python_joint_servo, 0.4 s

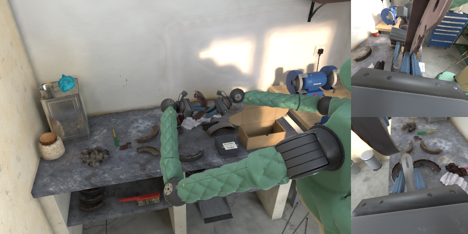R joints 61 22 -72 89 -98 39 -32, 851 185 249, 21 82 -53, 98 -16 14, 23. L joints 37 38 -25 89 -63 81 -77, 819 234 324, -6 -96 -28, -98 11 -16, 3. Torso joints 827. Base. Camera -414 845 1209, 78 -28 -57, -36 -93 -4
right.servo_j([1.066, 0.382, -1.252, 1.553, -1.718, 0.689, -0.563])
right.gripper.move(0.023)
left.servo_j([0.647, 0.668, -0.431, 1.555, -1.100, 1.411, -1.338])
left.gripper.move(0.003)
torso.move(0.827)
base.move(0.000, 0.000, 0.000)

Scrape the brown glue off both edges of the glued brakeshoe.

right.servo_j([1.061, 0.391, -1.289, 1.633, -1.718, 0.702, -0.606])
right.gripper.move(0.001)
left.servo_j([0.647, 0.669, -0.430, 1.552, -1.097, 1.414, -1.340])
left.gripper.move(0.000)
base.move(0.000, 0.000, 0.001)
